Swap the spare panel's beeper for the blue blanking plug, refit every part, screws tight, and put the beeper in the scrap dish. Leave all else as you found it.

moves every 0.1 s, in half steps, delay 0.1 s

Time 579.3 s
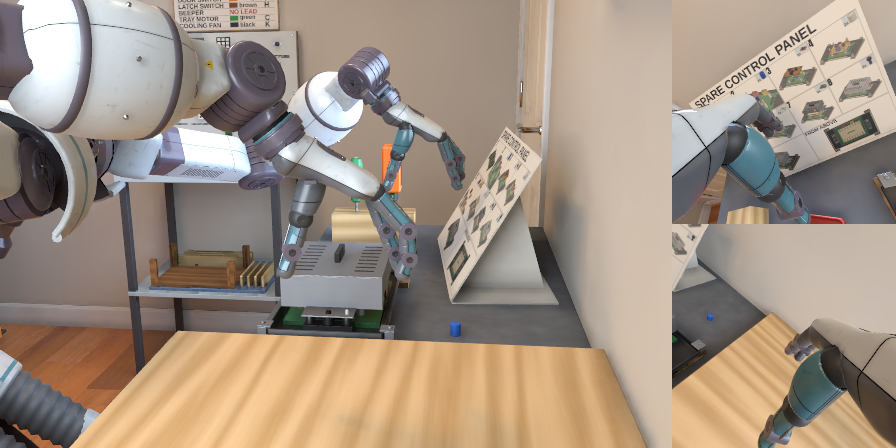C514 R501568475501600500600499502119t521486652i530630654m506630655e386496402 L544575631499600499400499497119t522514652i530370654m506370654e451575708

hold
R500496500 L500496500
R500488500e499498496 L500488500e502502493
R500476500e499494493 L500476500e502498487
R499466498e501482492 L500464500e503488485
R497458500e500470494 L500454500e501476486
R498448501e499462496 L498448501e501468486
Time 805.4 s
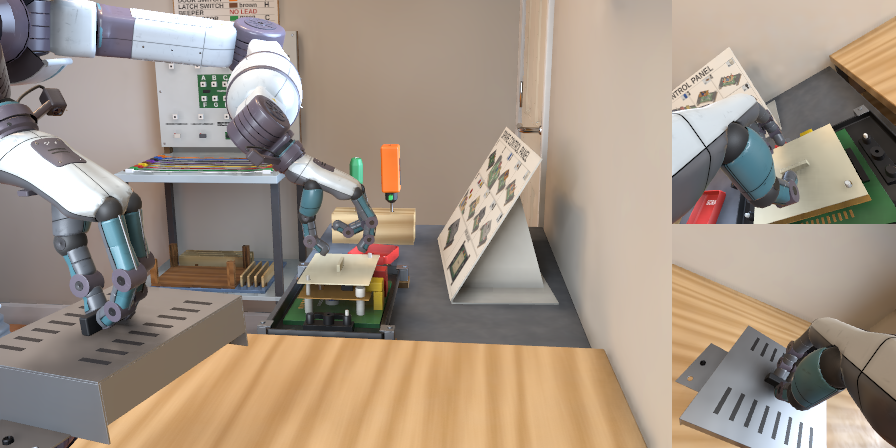C514 R444558417507600498587493450004t521548653i533572654m509573653e305485413 L502590566510599498401511503041t525480649i525397653m507440622e457507680

Lt498525500i507485499m502443521
Lt497512498i505493498m502468503
Lt497505499m501486500
hold
Li500499500
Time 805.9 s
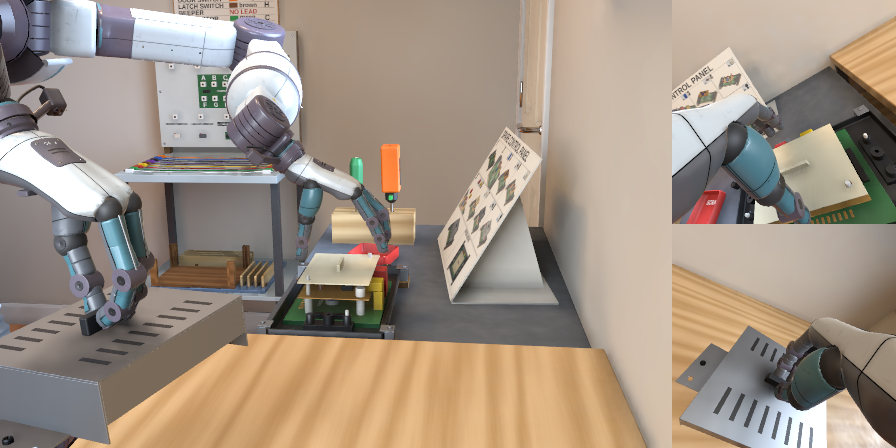C514 R444558417507600498587493450004t521548653i533572654m509573653e305485413 L502590566511599498401511503119t522514652i533371653m509371655e457507680

Li500501501
R503498510 L500490500t500496501i500509502m500503500
R509500523501498502500 L501474502t500493501i500513501m500507499
R520500551501496502500 L502446509500504500500t500490501i500513500m500510499
R529500578498494501500 L504420520500510500500t500490501i500509500m500511500e490450535
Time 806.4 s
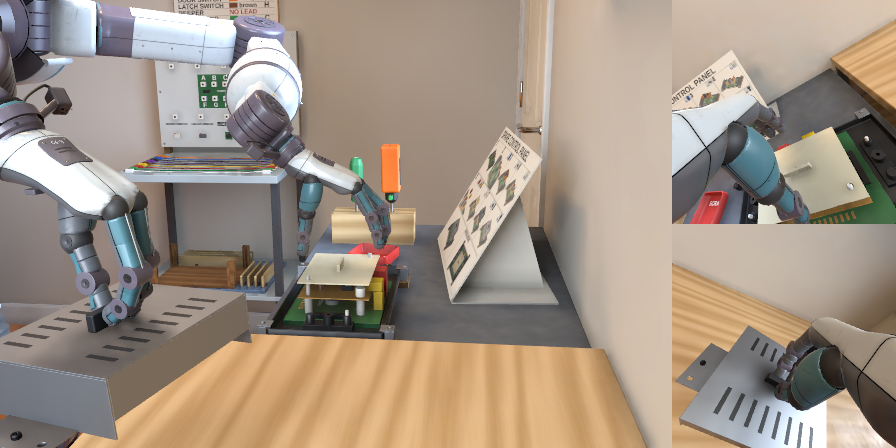C514 R445558421506600498587494451004t521548653i533572654m509573653e306486413 L502586566511599498401511503110t522509653i533381655m509375654e457506680

R536500598498494501500 L509414542500518500500t500489500i500509500m500511500e476440562
R539502608500494503500 L519428568501528502500t500489500i500510500m500511500e459444587
R541502610500494503500 L521452587503536503500t500489500i500509500m500511500e442458604
R541500610498492501500 L525468594503538503500t499495500i500503500m500505500e435468605
R541500610500492500500 L525478594503540503500t499496500i500502500m500505500e432474597
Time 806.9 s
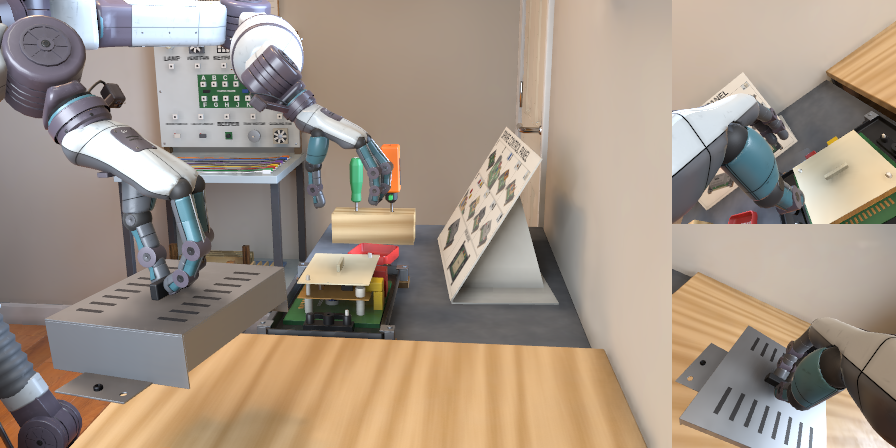C514 R455559446505600498590495456004t521548653i533572654m509573653e321494411 L506569581510599498404510525079t522493653i533395655m509392654e449494697

R541504607501494502500 L525482594501540504500t500496500i500501500m500504500e432476589
R541500607501494502500e597542509 L525478594500540503500e431474579
R541502607500494503500e601540514 L525480594500540503500t500497500i500502500m500501500e436476570
R539500608500492503500e603540520 L525480594501540502500t500499500i500501500m500501500e440478559
R539504608500492503500e603544525 L526482596501540502500t500497500i500501500m500502500
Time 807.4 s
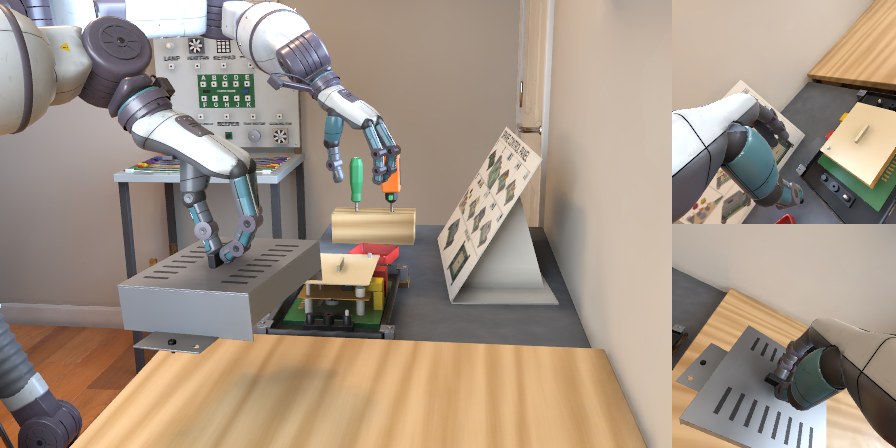C514 R465559473504600499592496461004t521548653i533572654m509573653e344505412 L512563604507600497418508557071t521488653i533397655m509396654e433487718

R541502607500494500500e604540533 L526480593500538503500t500499500m500501500
R540502605500494500500e605536537 L525482591501538504500
R540502603498494501500e603534541 L525482591503538503500t500501500m500499500
R538502604500492503500m499489495e604534548 L526482593503540503500i500499500
R541500607501492502500e601530554 L528478595503540503500
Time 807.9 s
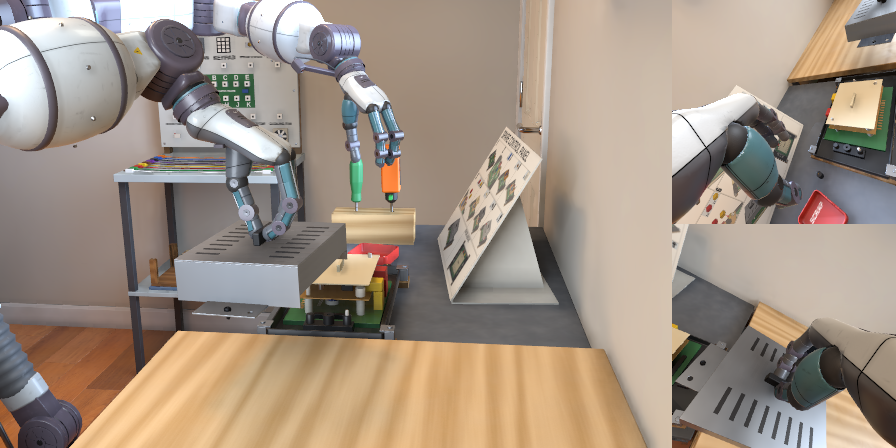C514 R475560500503600498594497466004t521548653i533572654m509573653e370516421 L518559628505600497442505581069t521487653i533397655m509397654e422485728

R539502608500494500500e600528559 L525482594503540503500
R541500607500494500500e598522563 L526480593503540503500
R539502608500492500500e595520569 L526482593503540503500
R541502607500492500500e591518573 L526482593503540503500
R541500607500494500500e587516578 L526482593503538503500
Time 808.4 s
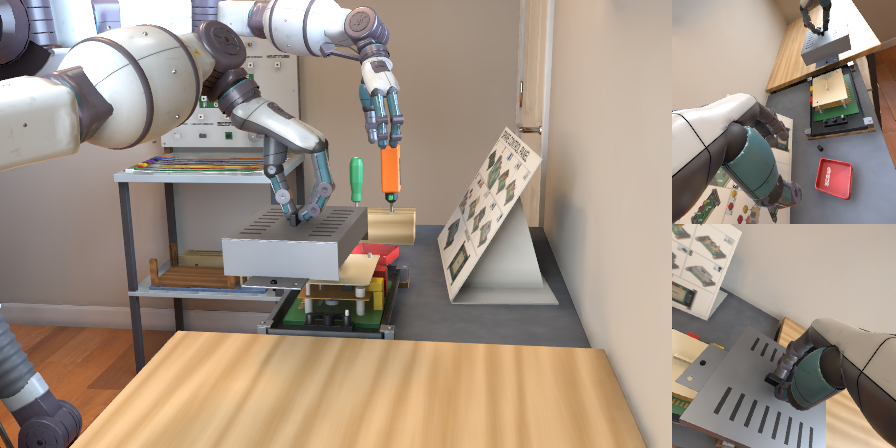C514 R486561528502600499596498472004t521548653i533572654m509573654e396522436 L525553651503600497474504597070t521487653i533396655m509397654e420488730

R541502607501494502500e581514580 L528482595504538505500
R539502608501494502500e578510583 L528480595504540505500
R540504605500494500500e571510584 L524490587505538503500
R539508601500492500500e564510582 L521504574505532503500
R530526585e545516569 L514522554504522502500
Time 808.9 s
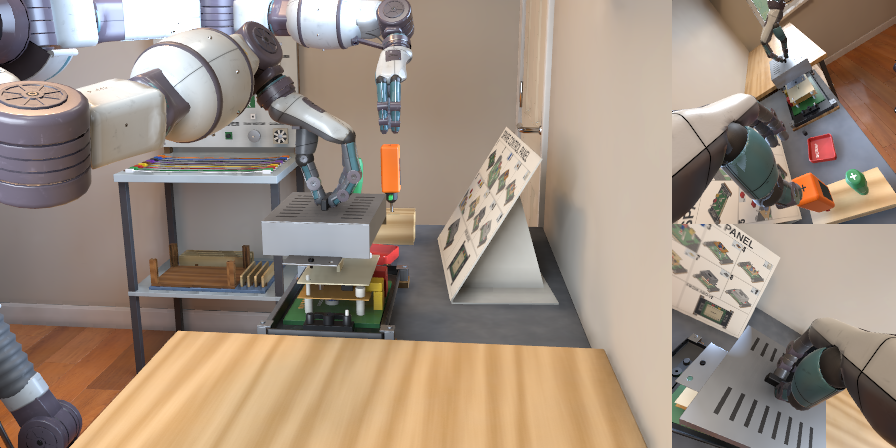C514 R496562555500600499597500477004t521548653i533572654m509573654e417526457 L531549674501600498507502600071t521487653i533396655m509397654e427488724

R518552553500496500500e522526544 L506534529504512502500
R508570525e500534521 L501530510
R500574506e490536506 L499516498
R499566498e484532500
R497554497e487526498
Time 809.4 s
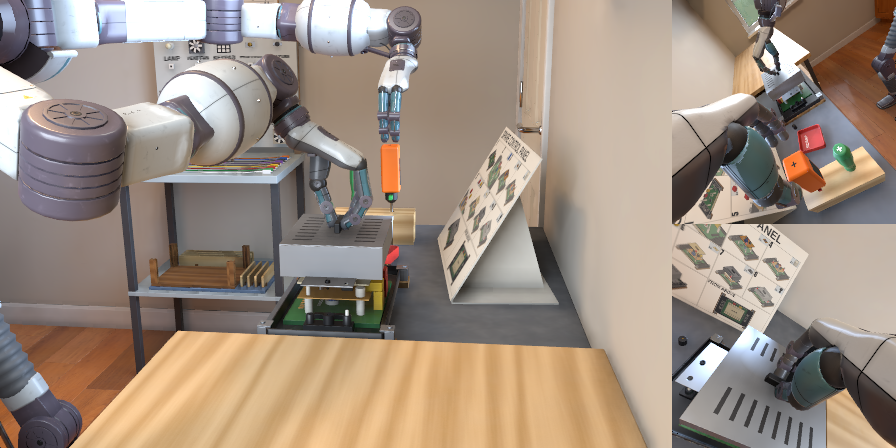C514 R500577565499600499598500480004t521548653i533572654m509573654e422532468 L532555680500600500515500599071t521487653i533396655m509397654e431490720

R500534500e492516499
hold
R500500500
hold
hold
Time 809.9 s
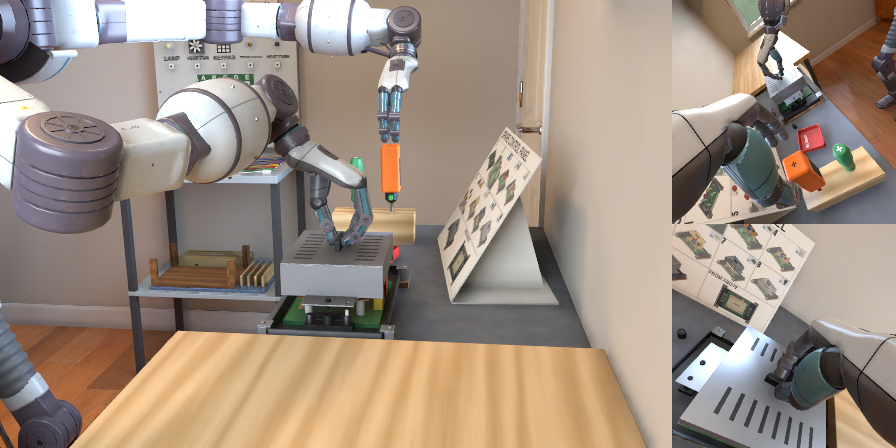C514 R500583565500600499598500480004t521548653i533572654m509573654e421536468 L532555680500600500515500599071t521487653i533396655m509397654e431490720

R500498500
hold
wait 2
R498504501499500498500
R500510503
R500512503
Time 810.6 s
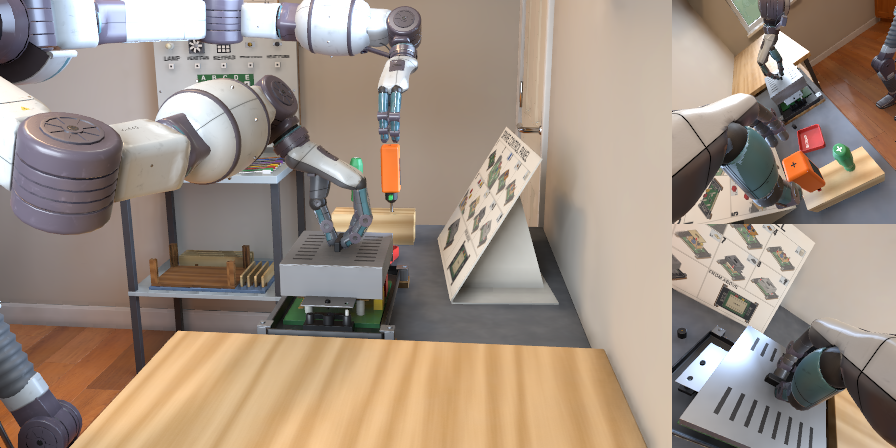C514 R500583565500600499598499480004t521548653i533572654m509573654e420536468 L532555680500600500515500599071t521487653i533396655m509397654e432490720

R500510500
R500508500
R500508500
R500504500
hold
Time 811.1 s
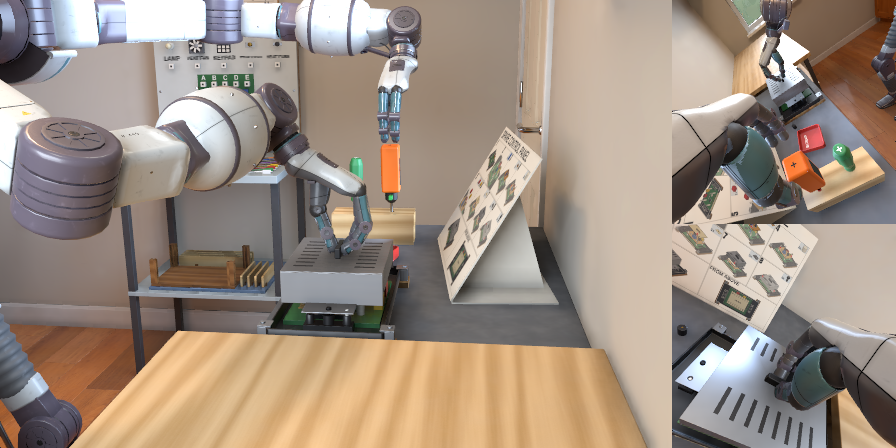C514 R500586565500600498598499480004t521548653i533572654m509573654e420538468 L532555680500600500515500599071t521487653i533396655m509397654e432490720

hold
hold
R500502500
R500506500
R500508500
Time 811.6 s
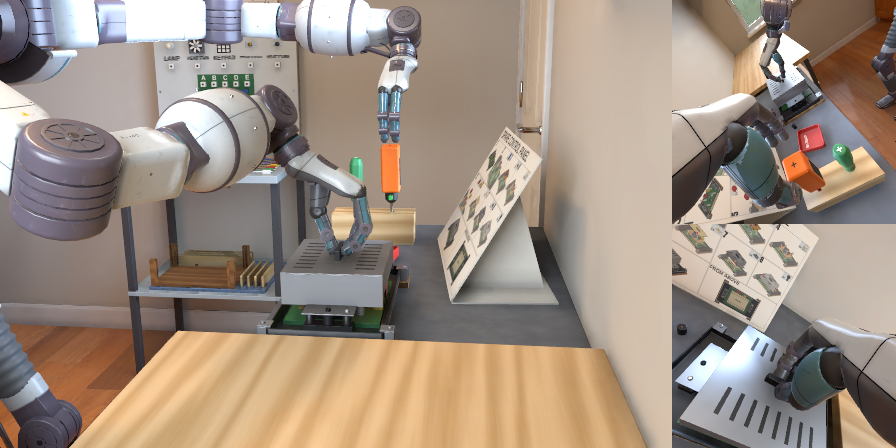C514 R500587565501600498598499480004t521548653i533572654m509573654e420538468 L532555680500600500515500599071t521487653i533396655m509397654e432490720

R500506500
hold
hold
hold
R500504500498500501500t503523491i498489496m499491496 L501512502
Rt501508498i499496499m500497499 L500528500
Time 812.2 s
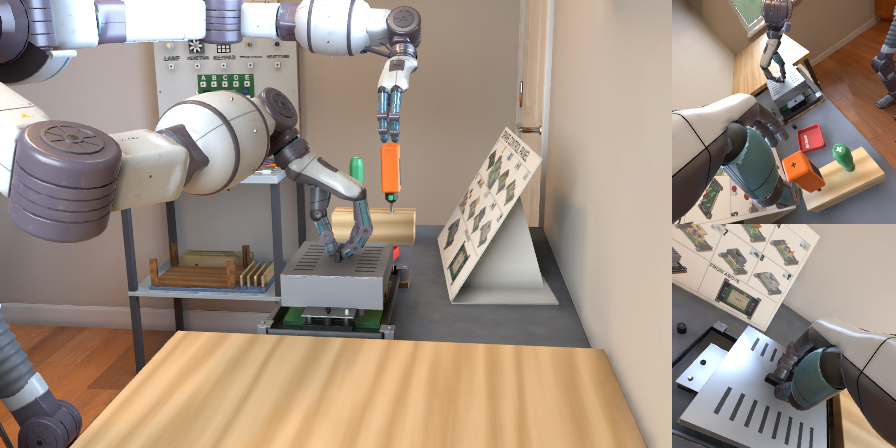C514 R500588565501600498598499480004t521548653i533572654m509573654e420539468 L532555680500600500515500599071t521487653i533396655m509397654e432490720

Rt500499500i500501500m500501500 L502552499
R499500498 L502568499
R499488498t500499500i500501500m500501500 L502576499
R499468498e506482495 L503572500
R498440491502500499500t500498500i500503500m500503500e506468485 L500554500
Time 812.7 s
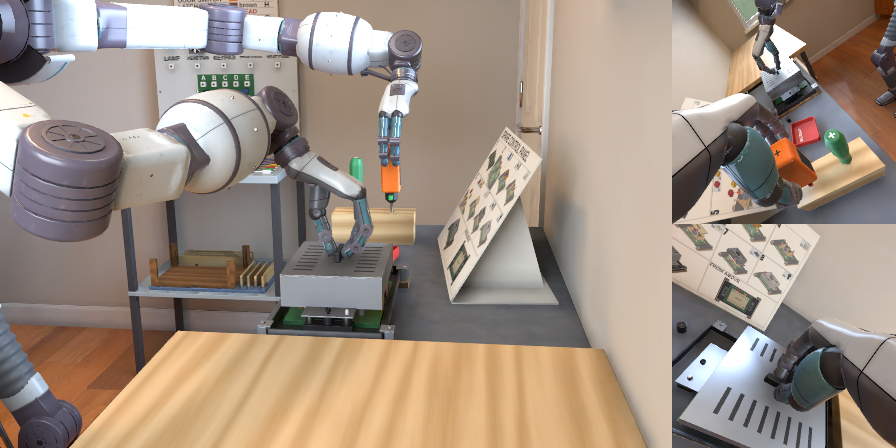C514 R500587565500600498598500480008t521545654i533574654m509575654e420538469 L532570679500600500515500599071t521487653i533396655m509397654e433496718

R492422478506500498500t500492500i500507500m500507500e495464470 L497536500
R479420450514500498500t500488499i500511500m500510500e464472436 L499516498500498500500
R467426421521498498500t500486500i500512501m500512501e433478405 L499506498
R460436403527498498500t500487500i500512501m500512501e408482389 L500500497500500500500
R459440399529498497500t500487500i500512500m500512500e397480388
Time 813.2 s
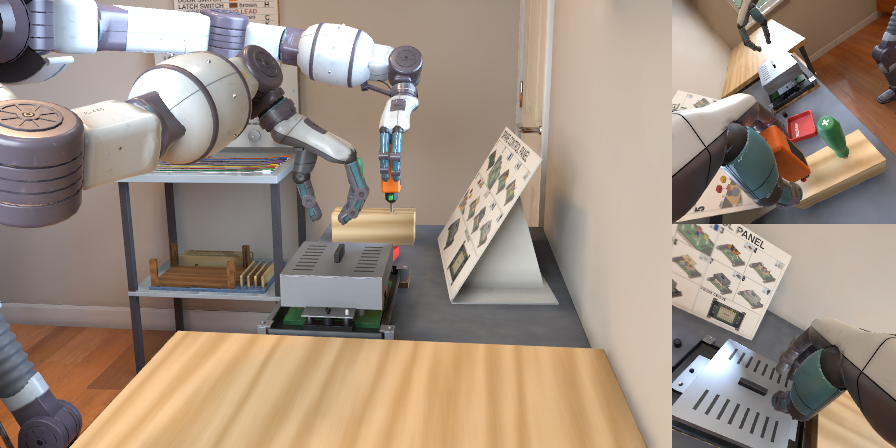C514 R495568554503600508598499481033t521533653i533586655m509587654e414531457 L532577680500600500514500599071t521487653i533396655m509397654e433499717

R458440402530498495500t500488500i500512500m500511500e388476393 L500498500
R458440402529498497500t500488500i500512500m500511500e382472401
R458438402529498497500t500488500i500512500m500511500e377466408
R458438402529498497500t500488500i500511500m500512500e374460416
R458444402529498497500m500508500e371458426
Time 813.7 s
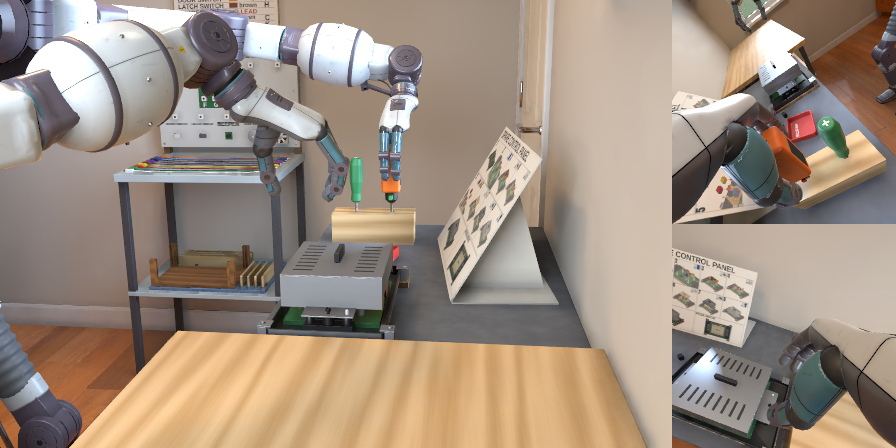C514 R485552531506594532598499482069t521515653i533604655m509604655e386524431 L532577680500600500514500599071t521487653i533396655m509397654e433499717

R462444406529498497500i500503500m500503500e377454439
R470458428523498499500i500499500m500499500
R480472452516498500500m500498500
R492486478
R499496493503500500500
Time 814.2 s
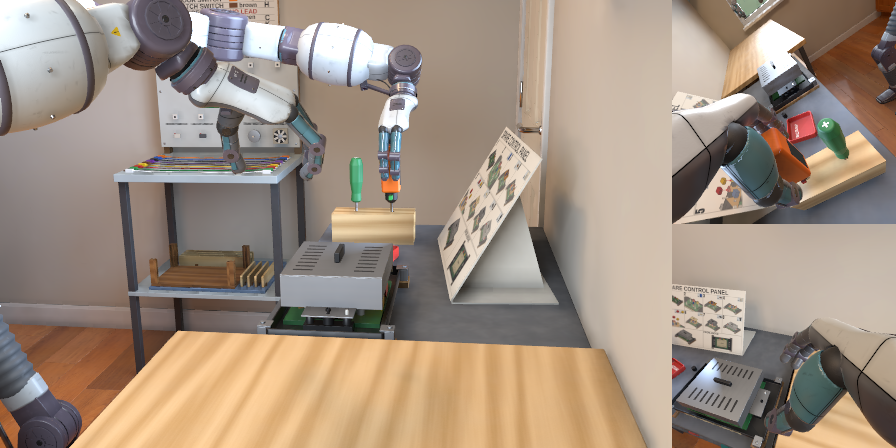C514 R477541513508587549599500484079t521508653i533608655m509608655e360515417 L532577680500600500514500599071t521487653i533396655m509397654e433500717

hold
hold
Lt500498500i500501500m500501500
Lt500495500i500505500m500505500
hold
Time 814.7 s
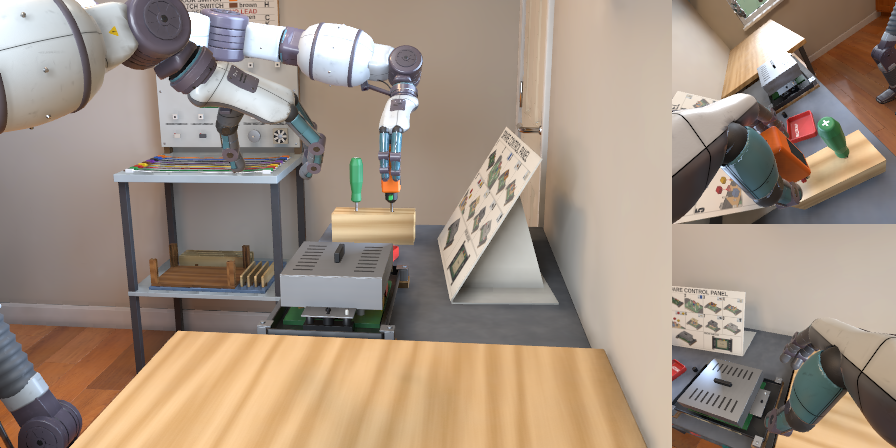C514 R477541513508587549599500484079t521508653i533608655m509608655e359515417 L532577680500600500514500599070t521487653i533397655m509397654e433500717

Lt500495500i500505500m500505500
Lt500496500i500505500m500505500
Lt500496500i500505500m500505500
Lt500497500i500505500m500505500
Lt500496500i500505500m500505500
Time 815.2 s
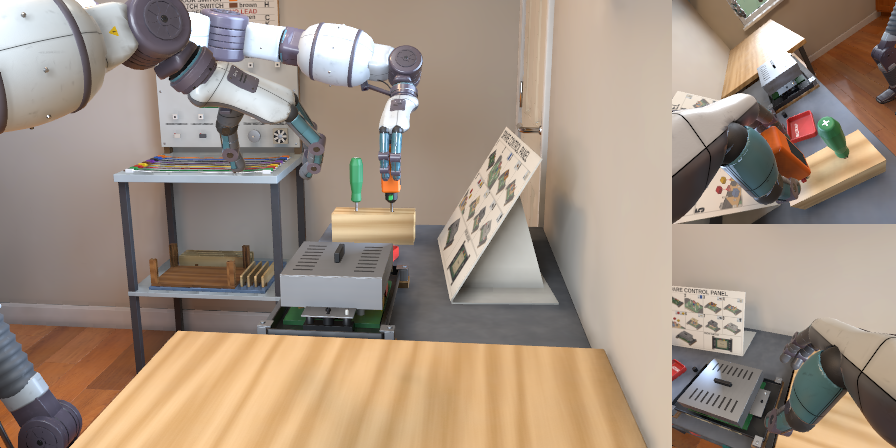C514 R477541513508587549599500484079t521508653i533608655m509608655e359515417 L532577680500600500514500599054t522480653i533405655m509405654e433500717

Lt500496500i500505500m500505500
Lt500496500i500505500m500505500
Lt500496500i500505500m500505500
Lt500496500i500506500m500504500
Lt500496500i500506500m500505500
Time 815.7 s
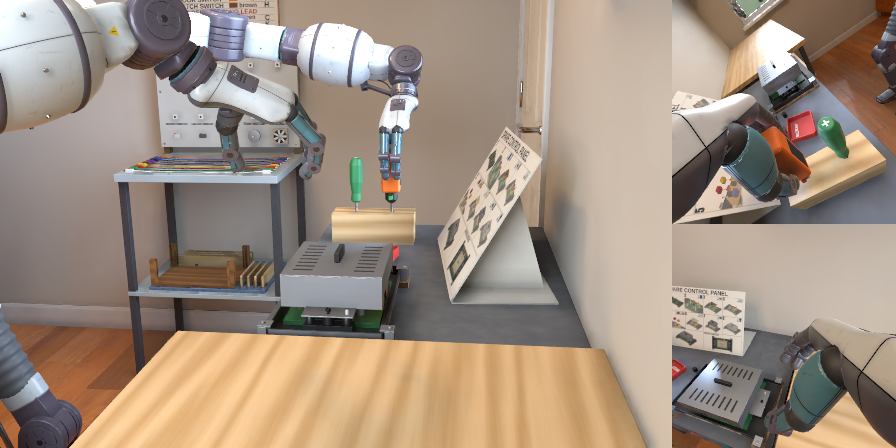C514 R477541513508587549599500484079t521508653i533608655m509608655e359515417 L532577680500600500514500599042t522475653i533412655m509413654e433500717

Lt499500500i500502500m500501500
Lt500489498i500505499m500504499
Lt502476494i499511497m500509496
R501500502 L500498500t503466490i498516495m499514494
R505500512502500499500 L500484500t503468491
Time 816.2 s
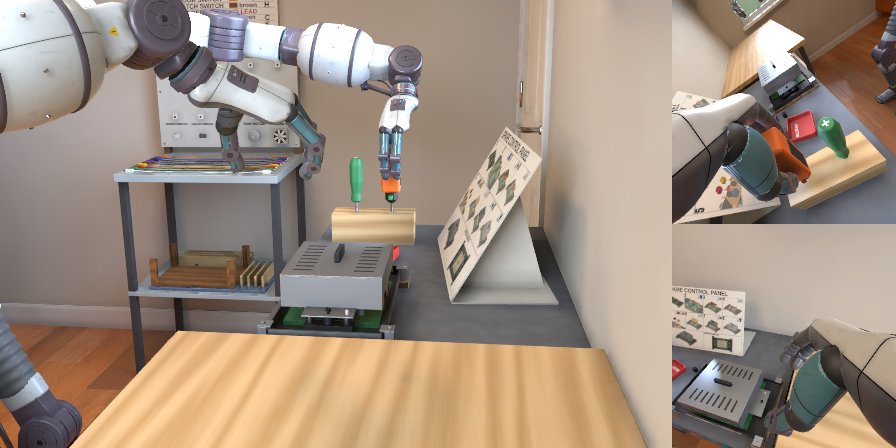C514 R477541513508587549599500484079t521508653i533608655m509608655e359515417 L532577680500600500514500599037t522472653i534415655m509415654e433500717

R509500526504500499500 L500462500t503467491i498517495m499516495
R518502553507500499500 L500430500e494468508
R527502575512500498500 L499408498e492458509
R531502589514500498500 L499396496500498500500t503467490e492458509
R535504594514500498500 L495402491498496501500e491464511
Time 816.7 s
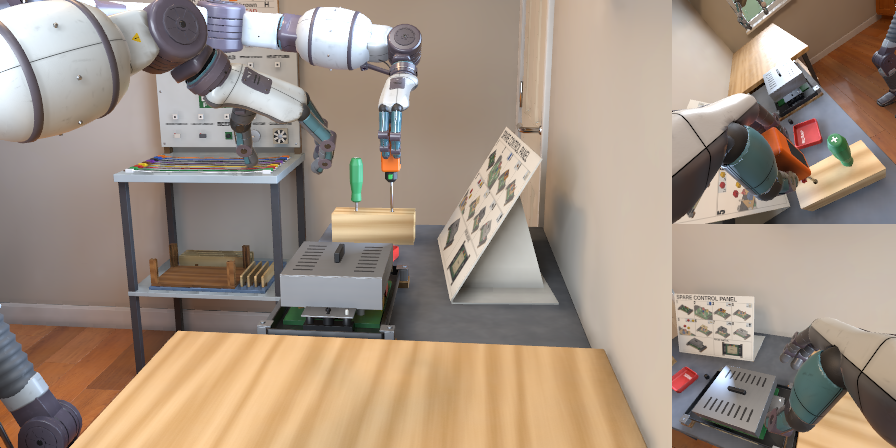C514 R481541525508583555599500484079t521508653i533608655m509608655e366519420 L532562679500600500514500599036t521472653i533416655m509415654e432494719

R535502597514500498500 L487428469497486505500e480474517
R535504597513500497500 L479458444494474508500e475486524
R532502593513502497500 L473480425493466511500e468494527
R530502585513502497500 L470486418492464509500e471496527
R522502563510500497500 L469490414492462509500e468498527
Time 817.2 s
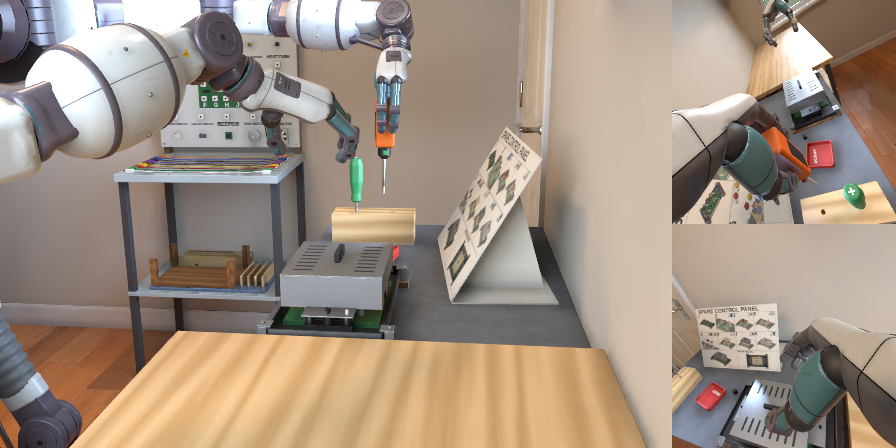C514 R491542550509576564599501484079t521508653i533608655m509608655e385529432 L528549667495600496495504600036t521472653i533416655m509415654e427489724

R514502541507500496500 L467490415492462509500e469498526
R506500519 L466490413491462511500e470496523
L466492413489462509500e473494520
L469490414489460509500
L467492415491460511500
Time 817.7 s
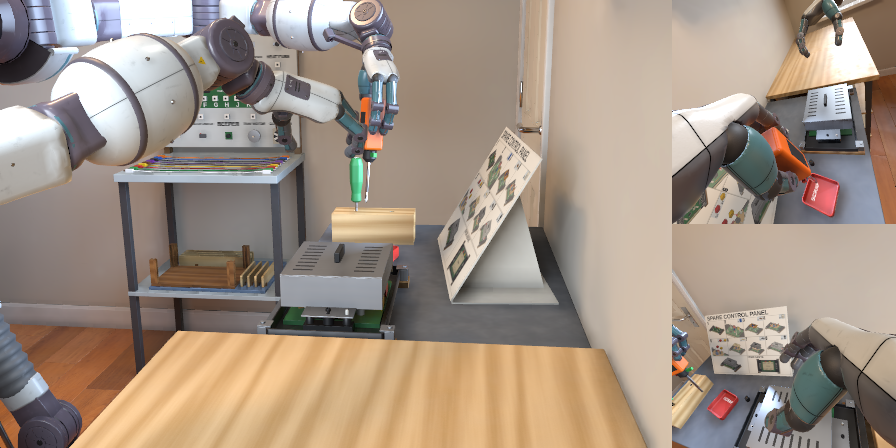C514 R493541557511573568599500484079t521508653i533608655m509608655e391534437 L520547645489599487462508592036t521472653i533416655m509415654e421487729

L466494416492462509500
R500498500 L467492415491462508500e490484506
L467492415491462508500e494478502
L467490415489462509500
L466492413491460511500
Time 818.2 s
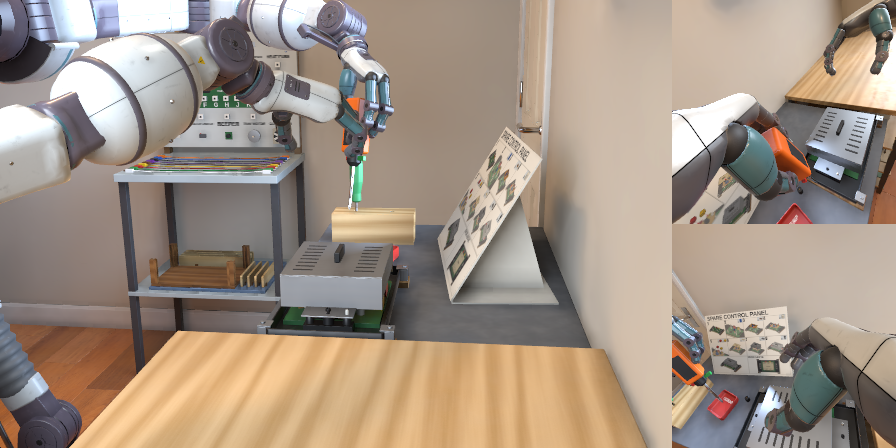C514 R493541557511573568599500484079t521508653i533608655m509608655e391533437 L512545623487596476433509574036t521472653i533416655m509415654e418484731

L467494415492460509500
L469490414492462509500e518472484
L467492415492462509500e526468475
L467492415492462509500
R500494500500500500500 L467486415492462506500
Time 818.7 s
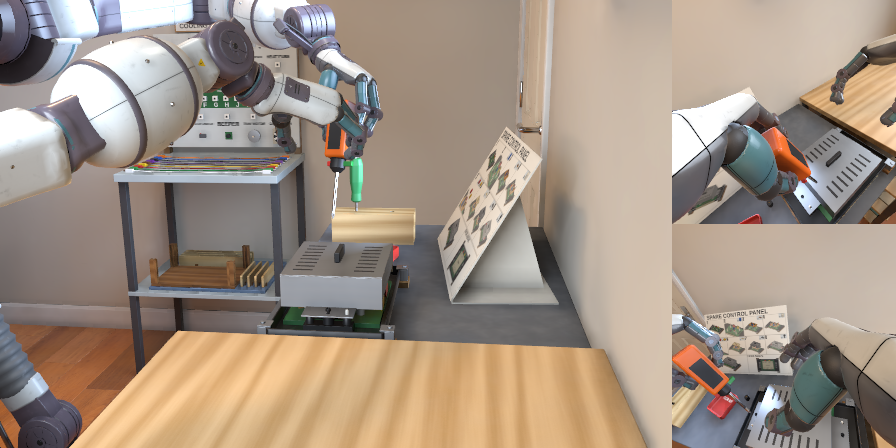C514 R493542557511573568599500484079t521508653i533608655m509608655e391534437 L503544601488593465411505546036t521472653i533416655m509415654e422478728

L465494419492462509500
L469494424492464509500t504467490e543492458
L478494440495472507500
L485494458497482505500
L492496481
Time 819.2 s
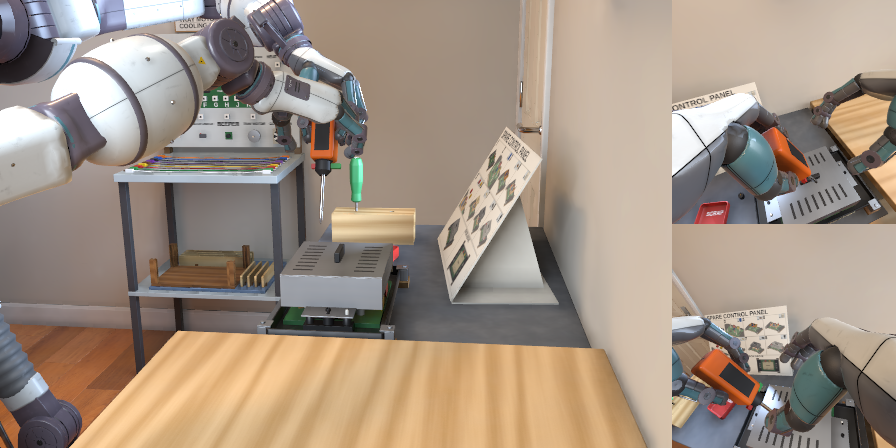C514 R493542557510573568599501484079t521508653i533608655m509608655e391534437 L496542582493590457402501518036t521472653i533416655m509415654e431475718

L496498495
hold
hold
R499512508
R498524520
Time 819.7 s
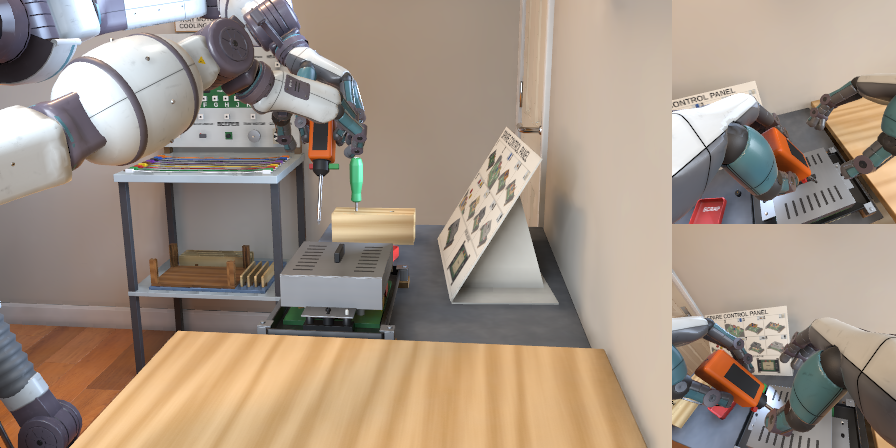C514 R493542558511573568599500484079t521508653i533608655m509608655e391534437 L496541581492590457401500517036t522472653i533416655m509415654e433475717

R497542539499500498500 L500498500500498500500
R499552551499502496500
R500554552
R500542540e514528525
R490522522
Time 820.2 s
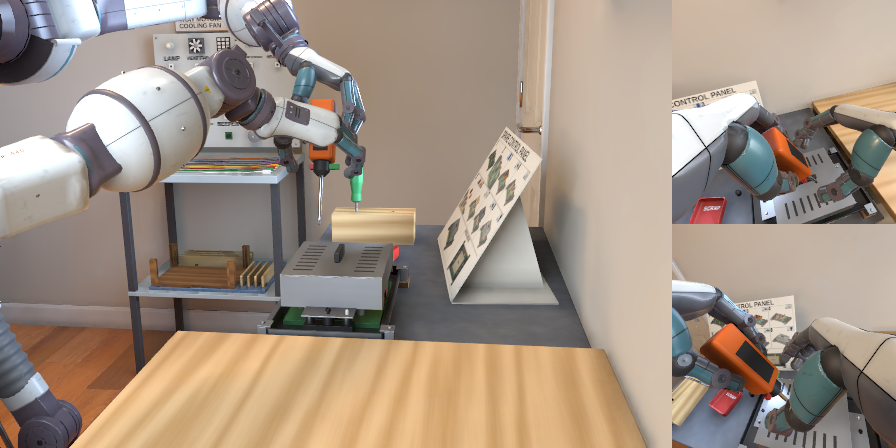C514 R493553568512573567599499484079t521508653i533608655m509608655e394542444 L496542581493590457401500516036t522472653i533416655m509415654e433475717

R477508509
R470502505
R473498505
R478500505
R483500504i500496500
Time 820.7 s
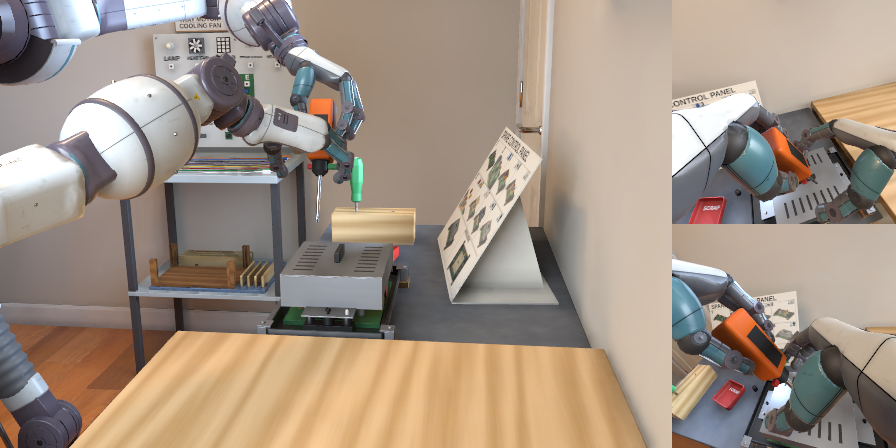C514 R488555570513573567599499483080t521508653i534611655m509608655e393545444 L495541581493590457401500516036t522472653i533416655m509415654e433475717

hold
R499500498i500496500
R509500498i500495500
R519500497i500494500
R523500496
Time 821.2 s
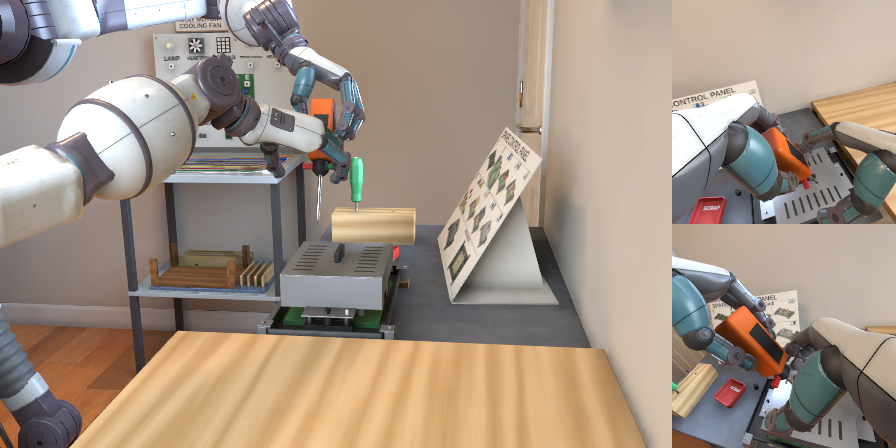C514 R488555570512573567599499483079t521508653i534608655m509608655e392545444 L495541581492590457401499516036t522472653i533416655m509415654e433475717

R520498496i500499500
R512498498i500502500
hold
Lt505467490m499516494
hold
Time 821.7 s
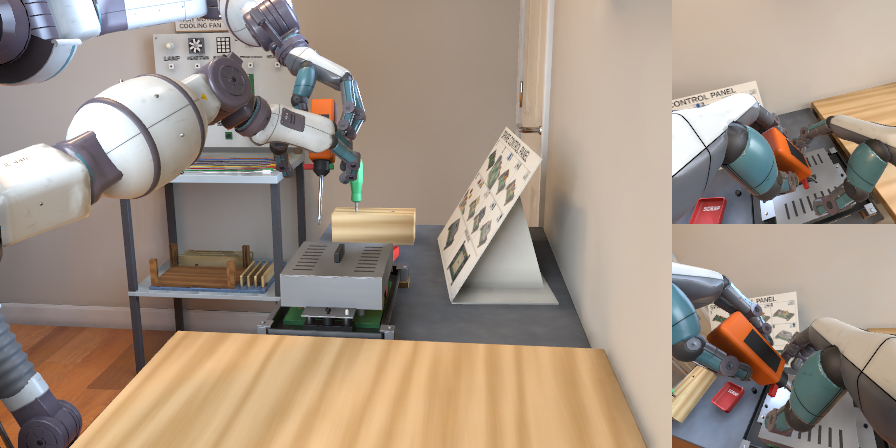C514 R491555570512573567599499483079t521508653i534607655m509608655e394545445 L496541581493590457401500516036t522472653i533416655m509415654e433475717

R499498498
R498488488
R496474474e492474478
R491450450e480454462
R486438428497500500500 L497494500
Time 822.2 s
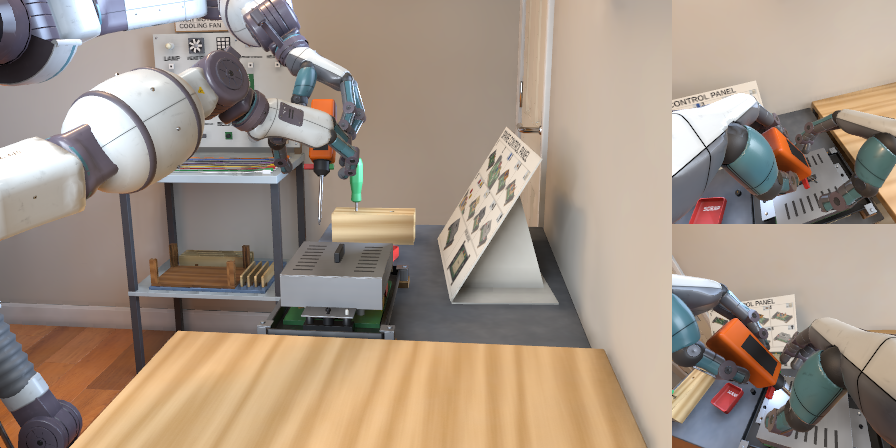C514 R491551567512573567599499483079t521508653i534607655m509608655e393543443 L496542581493590456401500516036t523472653i533415655m509416654e433475717

R478446409496500501500 L497482500
R469468398494498502500 L500468503503500500500
R465484391493498504500e417444434 L509466513512500498500
R464490389491500502500e413442438 L518472524521500498500
R464496389490500503500e410444443 L527486538530500495500e507458481
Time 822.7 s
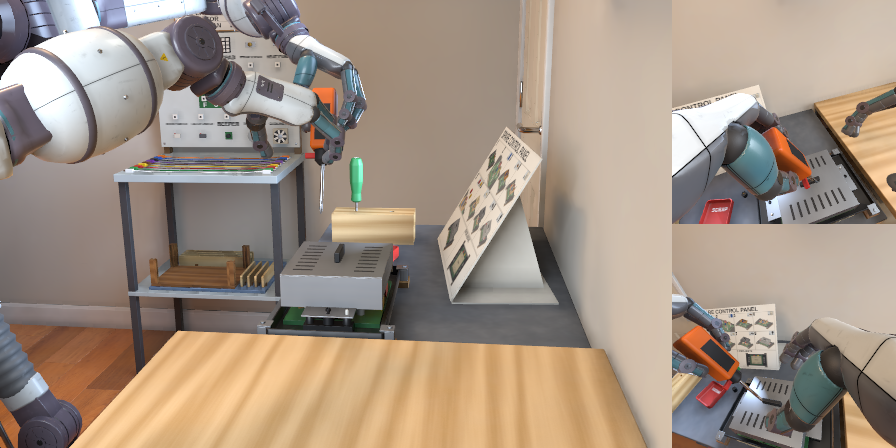C514 R483542542511576564599499484079t521508653i534607654m509608655e378529428 L497536583494592461401500516036t523472653i533415655m509416654e432473717

R464498389490500503500e408446450 L533492545537502495500
R464496389490500503500 L536496548542502493500
R464496389490500503500 L533504545540500495500
R464498389490498503500 L524532535531498497500
R464496389490498503500 L515560521520500496500e519508482
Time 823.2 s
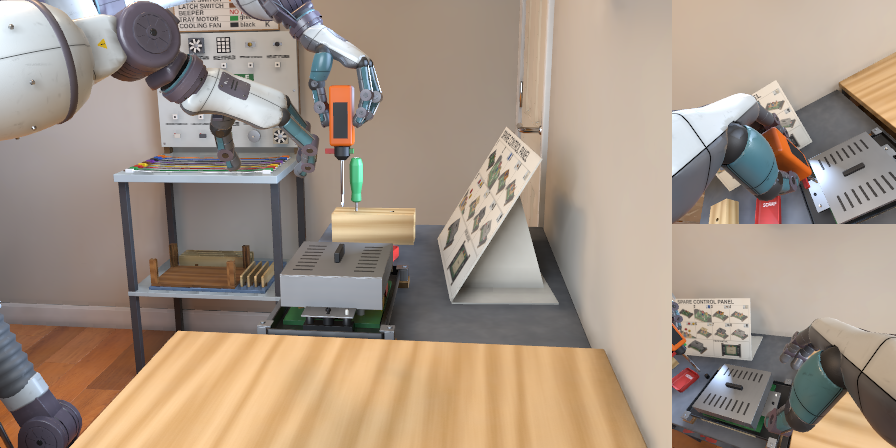C514 R474541513510582556599499483079t521508653i534607654m509608655e355515416 L505537595498600491401499516036t523472653i533415655m509416654e435463711

R465496394490500503500 L506592510512500498500e521526485
R467496399491500502500 L503602503e521536488
R475498421493500501500 L501584502t502467490e516536491
R483498446496500501500 L500554500e510528494
R491500474 L497526500e504516499
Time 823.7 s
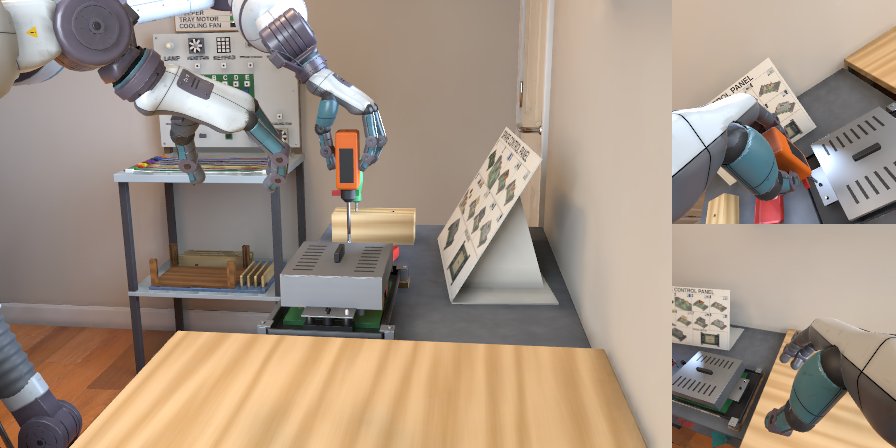C514 R466541489509586550599499484079t521508653i534607654m509608655e334503411 L506558597498600498401499516036t523472653i533415655m509416654e440470707

R496500493498500501500 Le502504499
L500500500
hold
hold
L503504500
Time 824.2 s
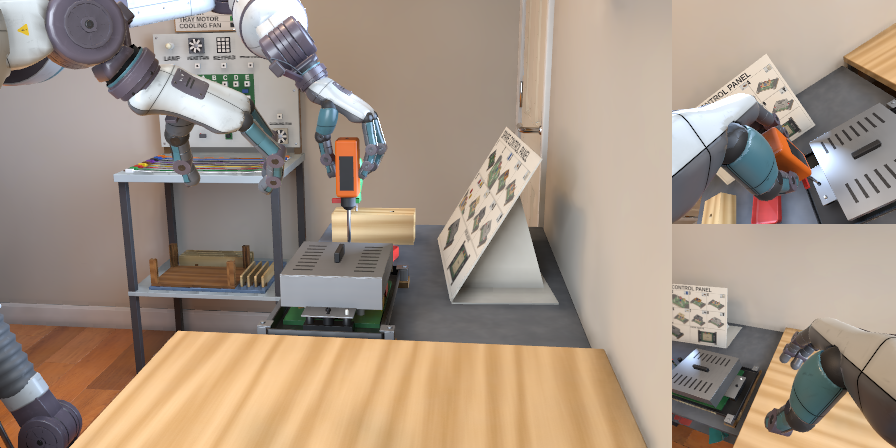C514 R465541487508587549599500484079t521508653i534607654m509608655e332501411 L506560597499600498401499516036t523472653i533415655m509416654e440472707

L503508500
L503514500
L503516500
L500518500
L500516500
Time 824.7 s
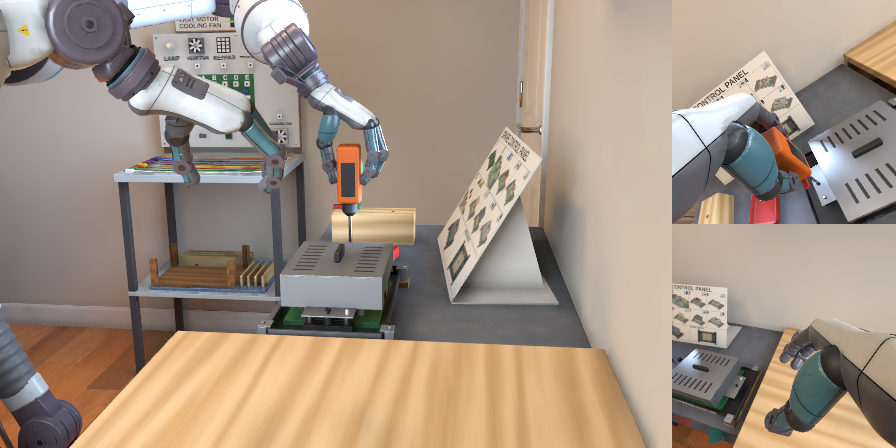C514 R465541487508587549599500484079t521508653i534607654m509608655e332501411 L507564597499600498401499516036t523472653i533415655m509416654e441473707

L500514500
L500512500e503500495
hold
hold
hold
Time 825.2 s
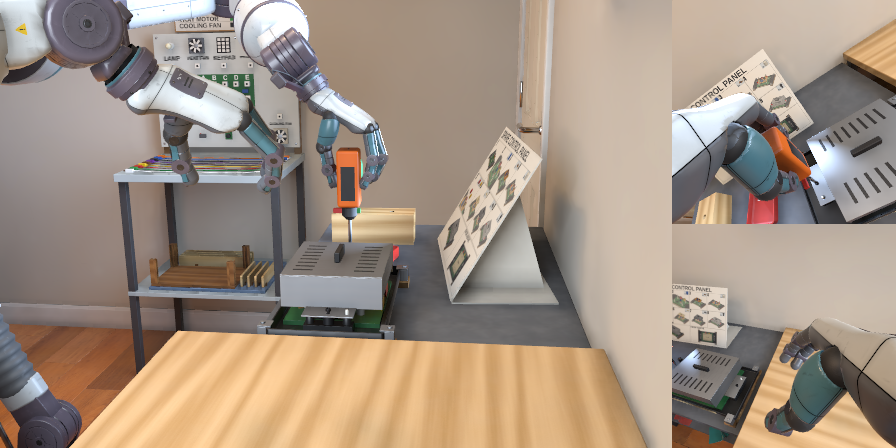C514 R465540487508587549599500484079t521508653i534607654m509608655e332501411 L507565597499600498401499516036t523472653i533416655m509416654e442474706

hold
L500512503
hold
hold
hold
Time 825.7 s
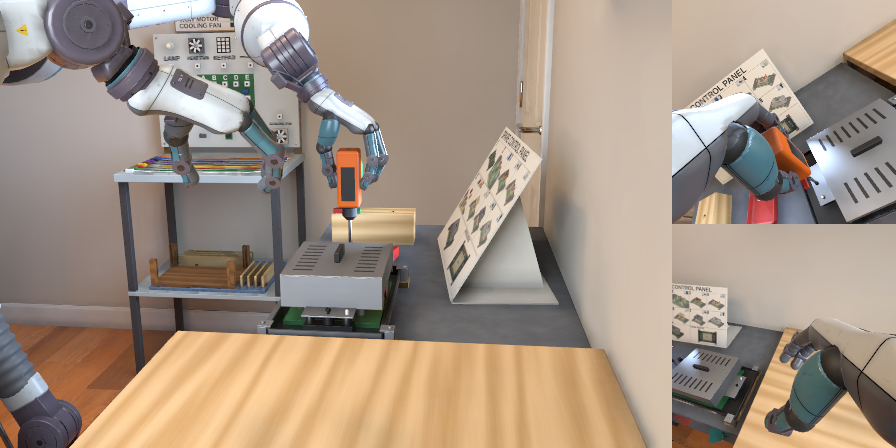C514 R465541487508587549599500484079t521508653i534607654m509608655e332501411 L507565597499600498401499516036t523472653i533416655m509416654e442474706

L501512502t501467490
hold
hold
hold
hold
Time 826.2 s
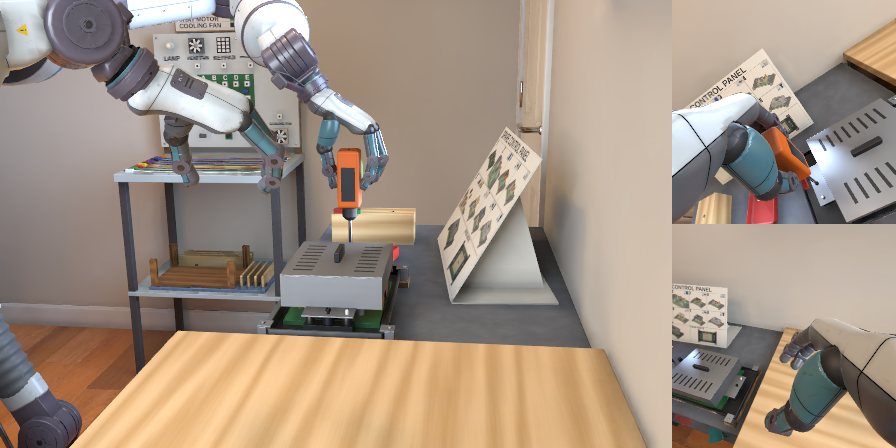C514 R465541487508587549599500484079t521508653i534607654m509608655e332501411 L507566597499600498401499516036t522472653i533416655m509416654e442474706

hold
hold
hold
hold
L500512503
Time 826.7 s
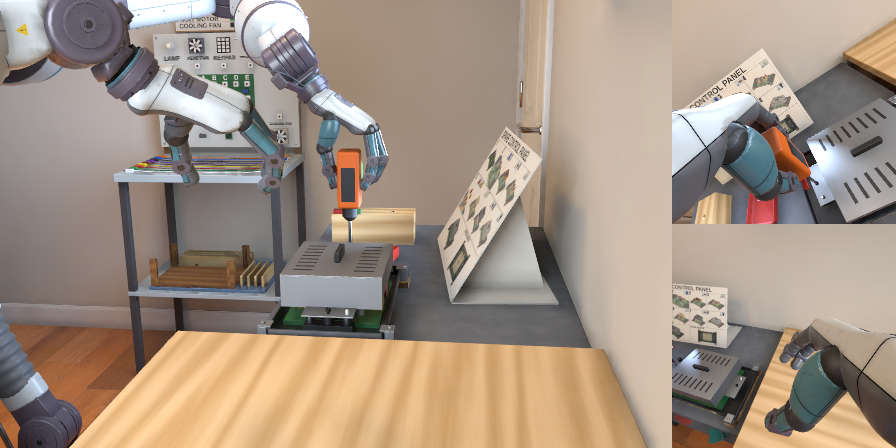C514 R465541487508587549599500484079t521508653i534607654m509608655e332501411 L507566597499600498401499516036t522472653i533416655m509416654e442474706

hold
hold
hold
hold
hold
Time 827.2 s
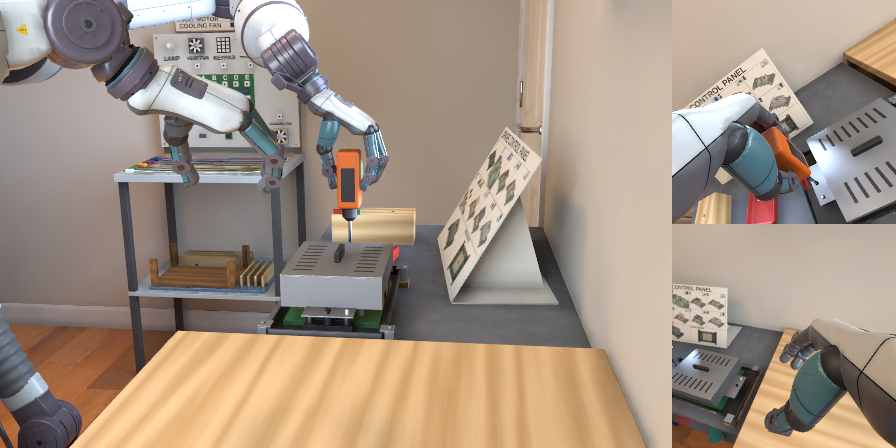C514 R465541487508587549599500484079t521508653i534607654m509608655e332501411 L507566597499600498401499516036t522472653i533416655m509416654e442474706

hold
hold
hold
hold
L500510500
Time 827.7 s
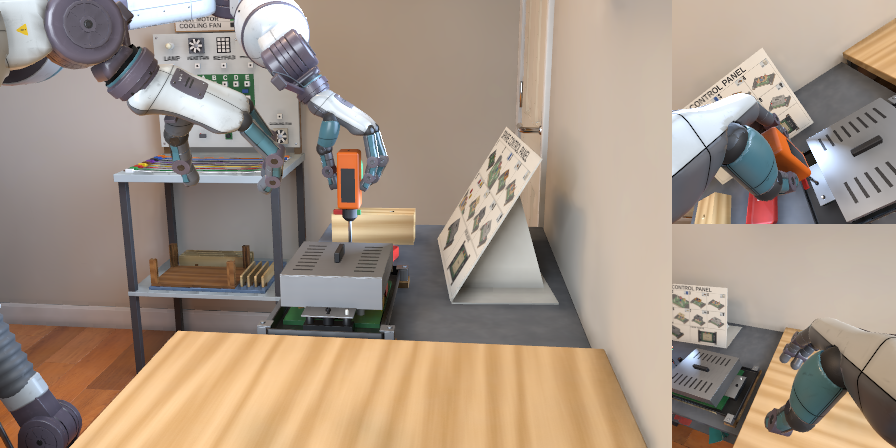C514 R465540487508587549599500484079t521508653i534607654m509608655e332501411 L507566597499600498401499516036t522472653i533416655m509416654e442474706

hold
hold
L500510503
hold
hold
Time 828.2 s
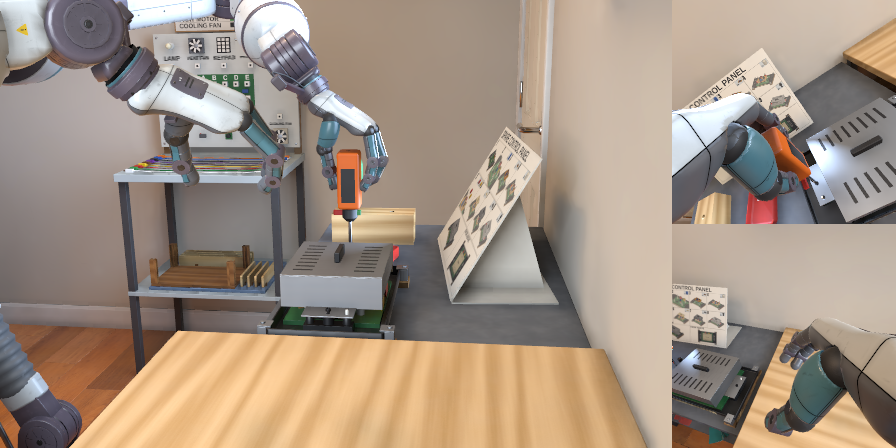C514 R465540487508587549599500484079t521508653i534607654m509608655e332501411 L507566597499600498401499516036t522472653i533416655m509416654e442474706

hold
L501510502
hold
hold
L500510500
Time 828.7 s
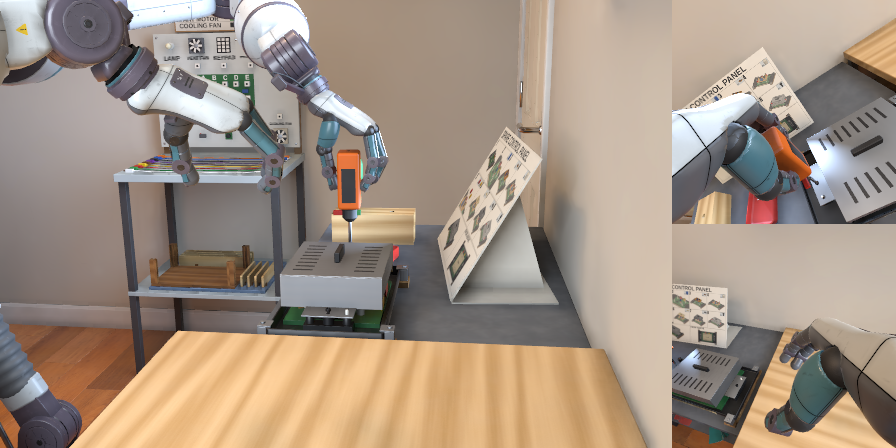C514 R465540487508587549599500484079t521508653i534607654m509608655e332501411 L507566597499600498401499515035t524472653i533415655m508417654e442474706

Lt497467490m500513495
hold
hold
Lt490466489m500509496
hold
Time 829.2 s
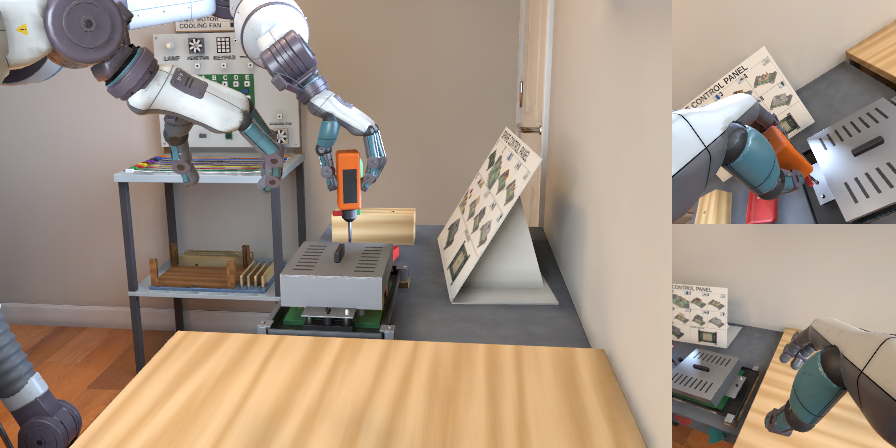C514 R465540487508587549599500484079t521508653i534607654m509608655e332501411 L507566597499600498401499514035t530472653i532415655m508420653e442474706

Lt489466489
hold
Lt488467489
hold
Lt487467489
hold
Lt486467489
hold
Lt485467489i500518495
L501510502500504500500
L501508502500494500500t484467489
L501504502500484500500
